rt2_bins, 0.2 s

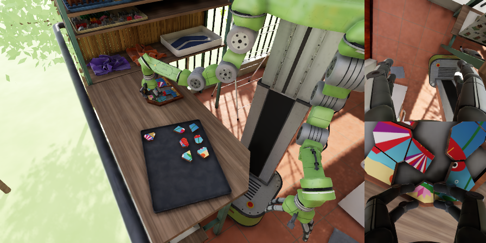R 243 -658 18, 0 0 -100, -28 96 0, 32, tips 19 -26 131, 18 22 131, -18 24 131, -18 -22 131. L 396 290 39, 0 0 -100, 0 -100 0, 126, tips 18 74 147, 18 -74 147, -18 -74 147, -18 74 147. Base. Camera 875 202 872, -51 -48 -72, -68 73 -1

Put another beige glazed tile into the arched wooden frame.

0 128 128 128 128 128 128 177 128 127 128 128 130 128 128 129 128 128 127 128 128 128 128 128 128 128 0 128 128 128 128 128 128 128 128 128 128 128 128 128 128 128
